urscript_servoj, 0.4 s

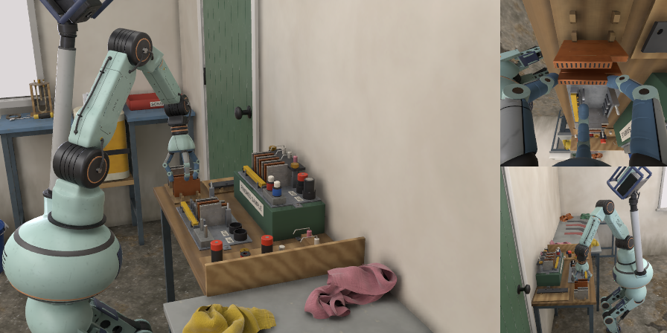R joints -43 21 111 -23 55 89, 313 239 85, 0 -28 -96, 86 -49 14, 66, tips 0 -48 147, 37 24 147, -27 16 145. Torso joints 214. Base. Camera -87 -1645 782, 31 89 -33, 94 -33 -1
servoj([-0.7488, 0.3627, 1.9339, -0.3988, 0.9513, 1.5538])
rq_move(136)
set_thumb([0.000, -0.048, 0.147])
set_index([0.037, 0.024, 0.147])
set_middle([-0.027, 0.016, 0.145])
set_torso([0.214])
set_base([0.000, 0.000, 0.0000])

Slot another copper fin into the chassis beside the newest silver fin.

servoj([-0.7337, 0.2351, 1.9121, -0.3672, 1.0843, 1.4771])
rq_move(160)
set_thumb([0.000, -0.042, 0.146])
set_index([0.030, 0.015, 0.145])
set_middle([-0.029, 0.017, 0.145])
